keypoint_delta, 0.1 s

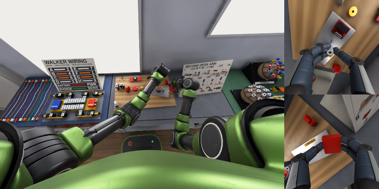R 266 692 453, 7 95 29, 78 13 -62, 37, tips 0 -26 144, 12 28 146, -12 28 146. L 111 689 494, 0 100 -5, -29 5 96, 3, tips 0 10 144, 12 -10 145, -12 -10 145. Base. Camera 1523, 0 87 49, 100 0 0

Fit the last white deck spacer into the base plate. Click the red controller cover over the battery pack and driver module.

R500500500512502491489499509t500530488i500471489m500471489 L500504500501499495498499504t500489495i500511495m500511495 B500500500
